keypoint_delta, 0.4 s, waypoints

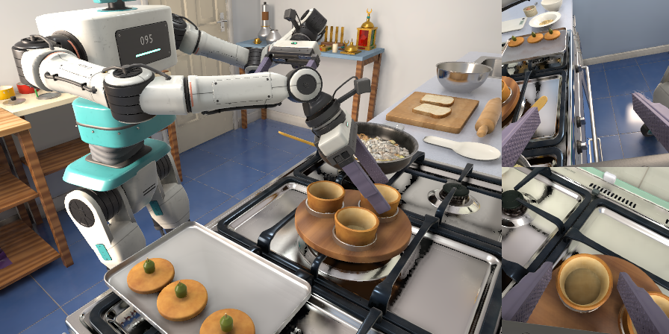R 240 383 605, 60 78 -17, -28 0 -96, 90. L 47 277 943, -49 57 -66, -78 5 62, 128. Base. Camera 493, -1 47 88, 100 3 0

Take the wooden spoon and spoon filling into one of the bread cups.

R472436484489499458510498536 L500500500554497458448503543 B500500500
